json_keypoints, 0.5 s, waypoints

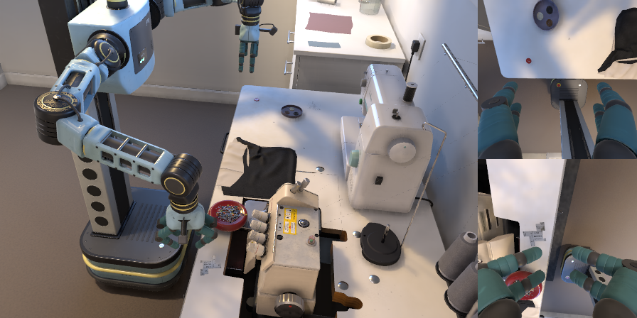R 385 -582 76, -1 7 -100, -98 -19 0, 36, tips 19 -26 112, 19 26 111, -19 25 111, -19 -25 111. L 441 138 218, 0 0 -100, 0 -100 0, 112, tips 19 66 131, 19 -66 131, -19 -66 131, -19 66 131. Camera 571 -1220 839, -9 79 -61, 99 13 3
{"right": {"points": [386.0, -589.4, 196.2, 412.3, -576.4, 76.5, 357.4, -586.7, 76.3], "thumb": [18.6, -26.4, 111.5], "index": [18.6, 25.7, 111.4], "middle": [-18.6, 25.0, 111.3], "ring": [-18.6, -24.9, 111.3]}, "left": {"points": [441.4, 137.2, 338.1, 441.0, 71.7, 217.9, 441.0, 203.4, 218.2], "thumb": [18.6, 66.1, 131.0], "index": [18.6, -66.1, 131.0], "middle": [-18.6, -66.1, 131.0], "ring": [-18.6, 66.1, 131.0]}}

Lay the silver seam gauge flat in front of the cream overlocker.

{"right": {"points": [364.3, -589.6, 222.9, 391.4, -575.1, 103.2, 333.5, -586.0, 103.3], "thumb": [18.5, -27.2, 112.0], "index": [18.6, 27.3, 112.1], "middle": [-18.6, 27.5, 112.0], "ring": [-18.6, -27.3, 112.0]}, "left": {"points": [441.4, 137.6, 338.0, 441.1, 72.0, 217.9, 441.1, 203.7, 218.1]}}
